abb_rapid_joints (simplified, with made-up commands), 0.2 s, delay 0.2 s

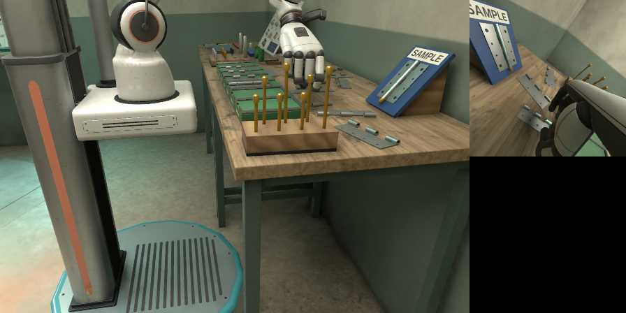R joints -19 16 121 -63 74 114, 520 13 861, 2 -4 -100, 3 -100 4, 26, tips 23 34 154, 24 100 156, 9 62 106, -14 57 94, -30 56 84. Torso joints 471. Base. Camera 165 -906 1118, 13 89 -43, 99 -16 -2
MoveAbsJ [-19.1,15.9,120.7,-63.5,74.3,113.7], v10, fine, tool0;
g_MoveTo 25.9;
Set_thumb [23.0,33.5,154.3];
Set_index [23.5,99.8,156.1];
Set_middle [9.1,61.6,105.8];
Set_ring [-14.2,57.4,93.9];
Set_little [-30.5,55.8,84.3];
Set_torso [471.3];
Set_base [0.0,0.0,0.0];

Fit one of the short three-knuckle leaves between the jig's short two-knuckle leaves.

MoveAbsJ [-17.9,19.5,118.3,-63.8,72.5,114.6], v100, fine, tool0;
g_MoveTo 25.7;
Set_thumb [23.0,33.5,154.2];
Set_index [23.3,99.6,155.9];
Set_middle [9.1,61.6,105.2];
Set_ring [-14.3,57.6,93.4];
Set_little [-30.2,55.8,84.2];
